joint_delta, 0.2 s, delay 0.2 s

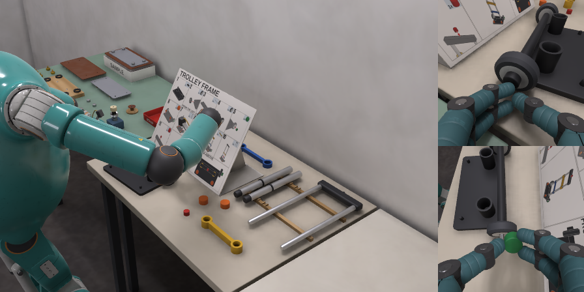R joints 48 65 -46 96 106 -68 25, 442 -211 875, -4 58 -81, 100 6 0, 13, tips 0 -15 144, 12 15 146, -12 15 146. L joints 7 36 -20 109 74 -48 40, 392 109 787, 37 -77 -52, -90 -43 -1, 0, tips 0 10 143, 12 -4 146, -12 -4 146. Torso joints 485. Base. Camera -416 -1443 1823, 54 66 -52, 77 -64 -1

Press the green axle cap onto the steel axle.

R433432569342642471297487t500508497i500495498m500492497 L500499499500499500501500t500473485i500521487m500521488 B500500500
